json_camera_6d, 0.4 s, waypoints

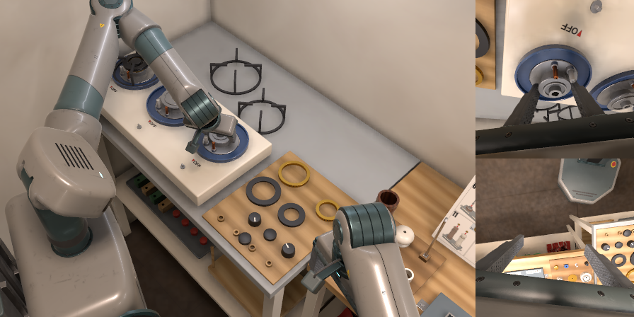R 175 266 902, 0 64 76, -44 -69 58, 128. L -49 -66 1426, 15 19 97, -95 -23 19, 64. Base. Camera 1135, 0 -64 -77
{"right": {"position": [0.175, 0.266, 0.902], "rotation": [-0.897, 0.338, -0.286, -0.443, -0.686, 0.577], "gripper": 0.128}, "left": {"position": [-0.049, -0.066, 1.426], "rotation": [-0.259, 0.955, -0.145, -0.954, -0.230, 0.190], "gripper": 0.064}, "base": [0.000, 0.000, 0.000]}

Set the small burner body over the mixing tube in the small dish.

{"right": {"position": [0.176, 0.266, 0.902], "rotation": [-0.897, 0.337, -0.287, -0.443, -0.686, 0.577], "gripper": 0.128}, "left": {"position": [-0.049, -0.065, 1.428], "rotation": [-0.258, 0.954, -0.152, -0.955, -0.228, 0.192], "gripper": 0.078}, "base": [0.000, 0.000, 0.000]}
